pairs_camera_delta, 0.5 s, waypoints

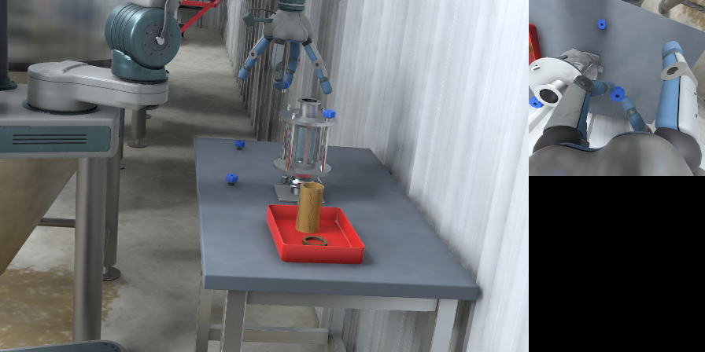R 43 -212 1784, -10 94 32, 40 -25 88, 20, tips 0 -18 157, 99 0 156, 0 21 157, -104 0 153. Camera 577, 10 -95 -31

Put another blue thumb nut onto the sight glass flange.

position x=+15 y=+11 z=-77 rotation rx=+0.0 ry=-0.6 rz=-0.4 grip=-14 thumb thumb_x=+0 thumb_y=+9 thumb_z=-4 index index_x=-1 index_y=+0 index_z=+0 middle middle_x=+0 middle_y=-14 middle_z=-6 ring ring_x=+7 ring_y=+0 ring_z=+3
